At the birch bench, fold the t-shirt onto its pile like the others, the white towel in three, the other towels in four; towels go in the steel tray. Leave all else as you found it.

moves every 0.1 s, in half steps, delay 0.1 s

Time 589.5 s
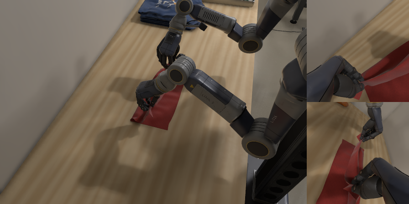C549 R509667445500600500445500417000t514537626i522550625m504552626r488547622l472548609e590644457 L487668395500600500594500465000t515463625i522449626m503449626r487453622l473451610e568649342

R473474509 L477480507
hold
hold
R504498498
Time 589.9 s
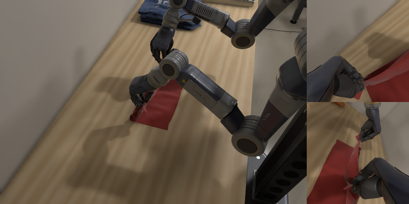C549 R505663446500600500445500417000t514537626i522550625m504552626r487547622l472548609e586642459 L484666396500600500594500465000t515463625i522449626m503449626r487453622l473451610e564648343

hold
hold
hold
hold
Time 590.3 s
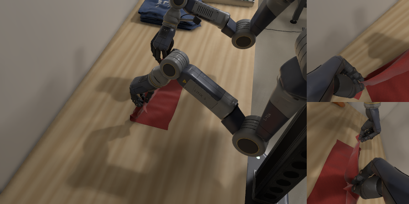C549 R505663447500600500445500417000t514537626i522550625m504552626r487547622l472548609e586642459 L484666396500600500594500465000t515463625i522449626m503449626r487453622l473451610e564648343

hold
hold
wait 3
R479486510500506500500 L481488506
R456472519500510500500 L458478513502498500500
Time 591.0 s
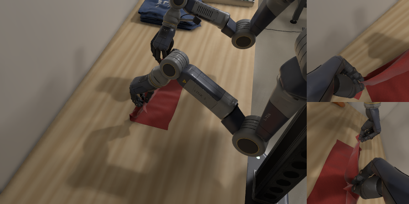C549 R505663447500600500444500417000t514537626i522550625m504552626r488547622l472548609e584641460 L484666396500600500594500465000t515463625i522449626m503449626r487453622l473451610e562647343

R443468522500512500500 L450476516
R445470520500512500500 L450478516500496500500
R447476520500510500500 L452480515
R449484520502506502500 L454486515
